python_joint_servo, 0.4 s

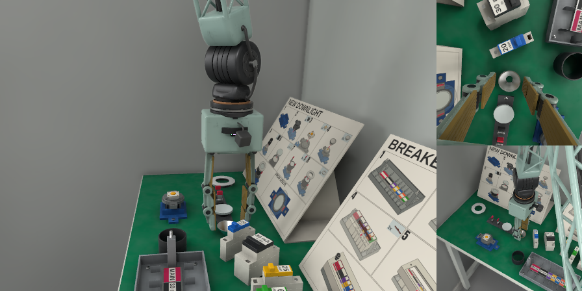R joints 49 46 114 0 20 -49, 491 -530 43, 0 0 -100, 0 100 0, 62. Torso joints 164. Base. Camera -162 -405 399, 95 -14 -27, -15 -99 1
arm.servo_j([0.855, 0.808, 1.985, -0.003, 0.353, -0.853])
arm.gripper.move(0.062)
torso.move(0.164)
base.move(0.000, 0.000, 0.000)

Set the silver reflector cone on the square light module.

arm.servo_j([0.855, 0.818, 1.986, -0.005, 0.339, -0.851])
